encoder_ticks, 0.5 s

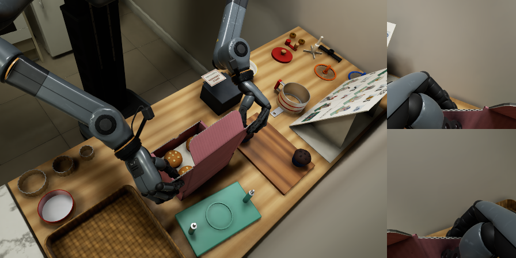R joints 30 82 -51 97 27 -21 126, 686 -394 179, 51 54 -67, 73 -69 0, 1, tips 17 34 123, 24 49 123, 6 53 124, -14 61 120. L joints 82 25 -96 72 24 -36 151, 734 -133 182, 29 -69 -67, -92 -39 0, 0, tips 16 -34 123, 24 -48 124, 6 -53 125, -14 -60 120. Torso joints 727. Base. Camera 819 -636 819, -26 51 -82, 78 62 13
2393,2983,1465,3149,2354,1809,3484,1,17,34,123,24,49,123,6,53,124,-14,61,120,2983,2338,952,2872,2322,1635,3762,0,16,-34,123,24,-48,124,6,-53,125,-14,-60,120,727,0,0,2048

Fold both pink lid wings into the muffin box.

2318,2957,1546,3229,2225,1626,3640,0,18,44,120,24,45,122,6,48,121,-14,61,120,2929,2301,1040,2911,2280,1432,3785,0,18,-45,119,24,-43,121,6,-48,122,-14,-60,120,726,0,0,2048
